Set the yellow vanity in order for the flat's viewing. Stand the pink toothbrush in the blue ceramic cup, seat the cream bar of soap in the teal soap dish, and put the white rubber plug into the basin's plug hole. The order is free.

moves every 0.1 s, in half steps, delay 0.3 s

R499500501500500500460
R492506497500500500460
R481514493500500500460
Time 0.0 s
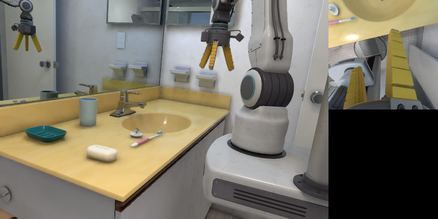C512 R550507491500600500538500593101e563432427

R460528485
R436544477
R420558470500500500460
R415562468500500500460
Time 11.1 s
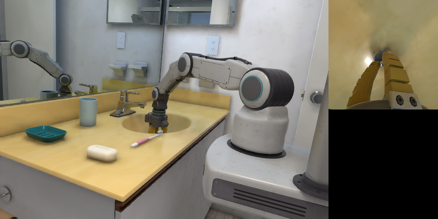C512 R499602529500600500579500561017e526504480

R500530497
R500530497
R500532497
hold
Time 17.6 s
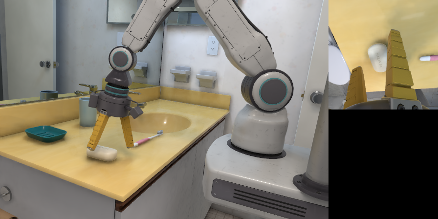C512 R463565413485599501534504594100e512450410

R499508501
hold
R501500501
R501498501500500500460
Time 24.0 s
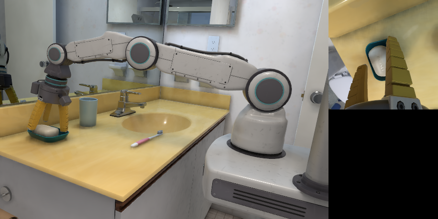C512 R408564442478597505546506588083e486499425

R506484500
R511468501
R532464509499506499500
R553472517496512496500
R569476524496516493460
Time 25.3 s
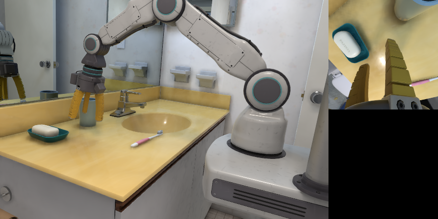C512 R439555453486599505563505578070e503464430

R610504542496514493500
R610506542496514493500
R608506540496514493500
R607508542496516493500
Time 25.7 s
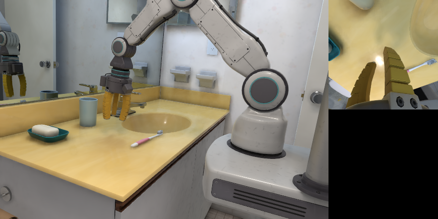C512 R462555461491599505571503571036e514454434

R604510539495518494500
R594512534495518494500
R568510525495516494500
R542508517496512496500
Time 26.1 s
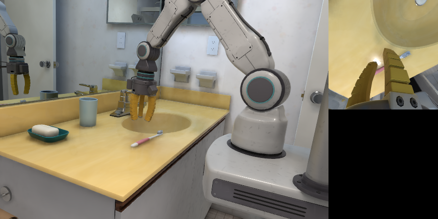C512 R485557470496600503578501562033e525448440

R518504508497506497500
hold
hold
hold
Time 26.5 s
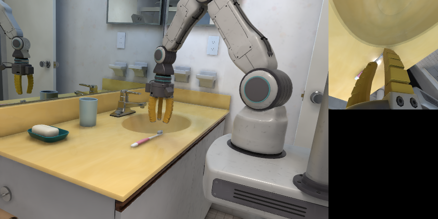C512 R501559475500600500585500553033e531447444

hold
hold
R499502499
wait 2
R499502501
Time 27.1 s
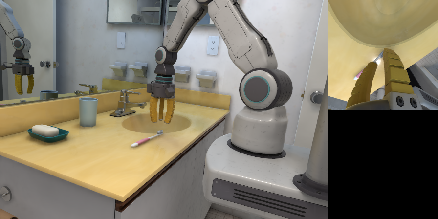C512 R501559475500600500585500552033e531448445

R499510501
R499520499
R499534499
R499546499
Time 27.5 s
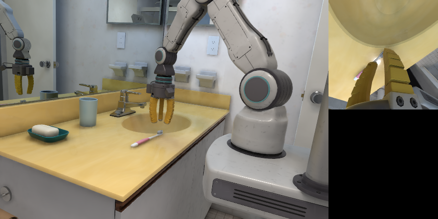C512 R501560475500600500585500552033e531448445

R500544500501500501500
R500534500
R500520500
R500512500
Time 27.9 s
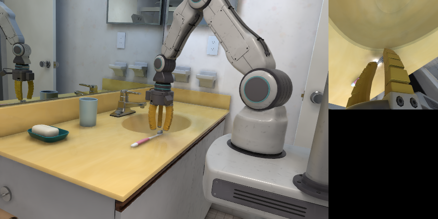C512 R501567475501600499585500552033e528451448

hold
hold
R500500500500500500490
R500500500500500500490
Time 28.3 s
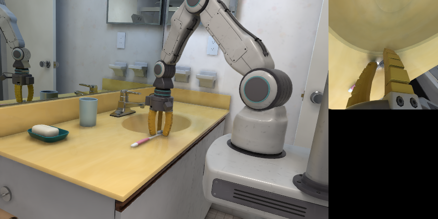C512 R501572475500600500585500552034e525454450

R500500500500500500490
hold
R500500500500500500475
hold
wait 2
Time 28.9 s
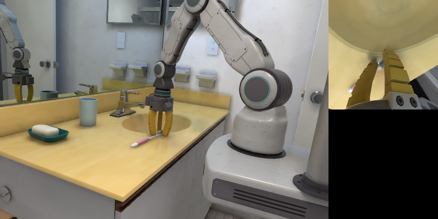C512 R501572475500600500585500552026e525454450

hold
R500486500
R497472500501496501500
R489462502507488507500
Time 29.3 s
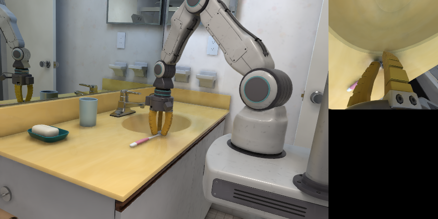C512 R501571475500600500585500552016e525454450

R480460505513478512500
R471458507519472515500
R464454508519470515500
R457452509519472515500
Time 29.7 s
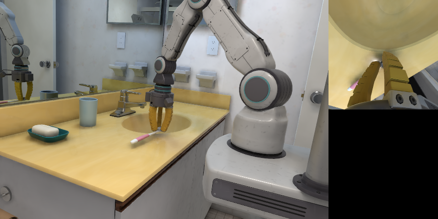C512 R500566475498600502583501556016e528451447

R453450510519472515500
R448446511522472515500
R444442510522470515500
R440440511522472515500
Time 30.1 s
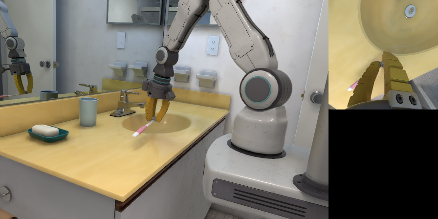C512 R492557477485598514569500572016e532445440

R436440512523472514500
R436438512522472513500
R433436512523472514500
R430436512523474514500
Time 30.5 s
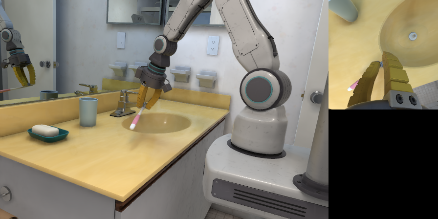C512 R481545479470592525553494585016e535441434

R428436513525474513500
R427436514526474514500
R428436513528476513500
R428438513528476513500
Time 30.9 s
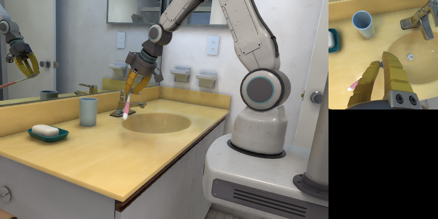C512 R467531482456584533536483592016e536439431

R428440513529476512500
R431444513529478512500
R433448512529478512500
R436450512530480513500
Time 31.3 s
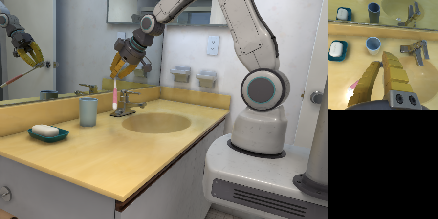C512 R452517485443572539521467592016e534439429

R440454511532480512500
R444460510533482510500
R447464510533484510500
R451470509533486510500
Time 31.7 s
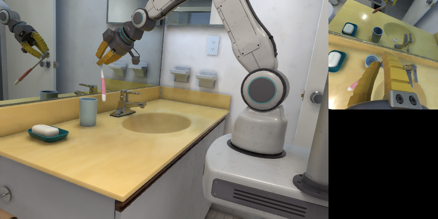C512 R437506487431558543510449585016e530441430

R458476508533486510500
R466484507535488509500
R473490506532490509500
R481496503524494506500
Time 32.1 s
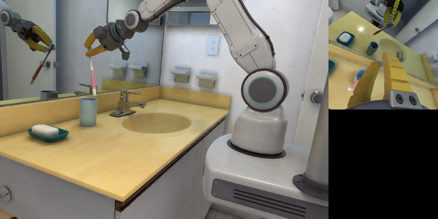C512 R426498489421542546504430571016e526444431

R491500502514496504500
R499500501507498502500
hold
hold
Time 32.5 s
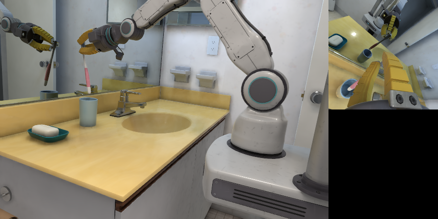C512 R419496490416527547504416554016e522448433

R500500500500500500500
hold
R501506501
R501516501
R503534500
R503552497
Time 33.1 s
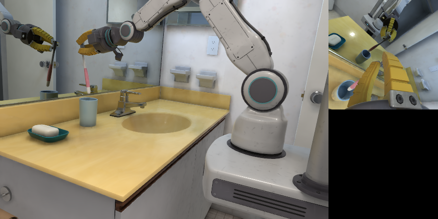C512 R419496490415524548504414551016e521448433

R504566499
R504572499
R504570499
R506564497
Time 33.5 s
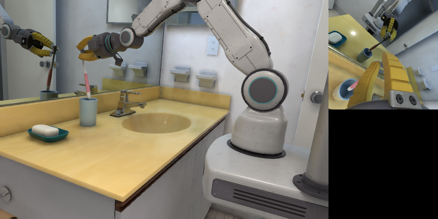C512 R419503490415524548504414551016e519450434

R504554499
R504542499
R503528500
R503518500
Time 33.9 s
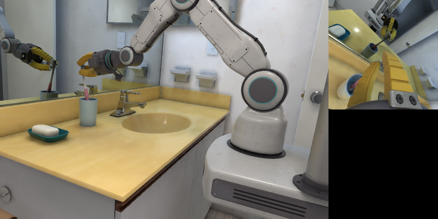C512 R420517490415524548504414551016e513456437

R501510501500500500512
hold
hold
hold
